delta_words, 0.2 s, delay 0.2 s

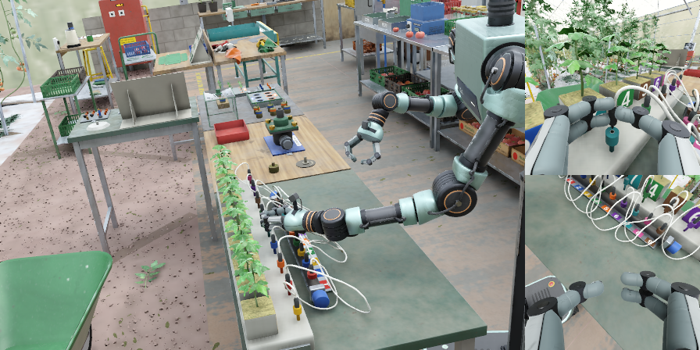R 244 705 1649, -52 74 -44, -78 -20 59, 20, tips 0 -19 130, 12 18 130, -12 18 131. L -80 720 1365, -83 7 56, 56 3 83, 2, tips 0 11 129, 12 -5 131, -12 -10 131. Base. Camera 843, -5 40 92, 99 12 0

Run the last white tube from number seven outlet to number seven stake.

R right 0 tipaway 0 open 1t500500500i500500500m500500500 L down 13 tipnear 1 close 2t500483488i500515490m500515491 B500500500
